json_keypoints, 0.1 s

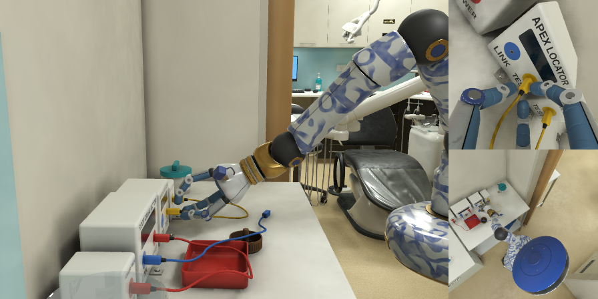R 663 205 954, 84 17 -51, 42 -81 42, 23, tips 0 -20 147, 17 10 146, -17 10 147. Base. Camera 384 1070 1269, 21 -96 -20, -98 -22 0
{"arm": {"points": [562.0, 184.7, 1014.9, 654.4, 222.2, 944.7, 672.2, 187.5, 962.9], "thumb": [0.0, -19.7, 146.6], "index": [16.9, 9.7, 146.3], "middle": [-16.8, 9.6, 146.7]}, "base": [0.0, 0.0, 0.000]}

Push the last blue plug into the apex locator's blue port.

{"arm": {"points": [560.6, 184.3, 1016.7, 652.7, 222.2, 946.0, 671.2, 185.9, 965.1], "thumb": [0.0, -21.6, 146.6], "index": [19.0, 10.7, 146.2], "middle": [-18.9, 10.7, 146.7]}}
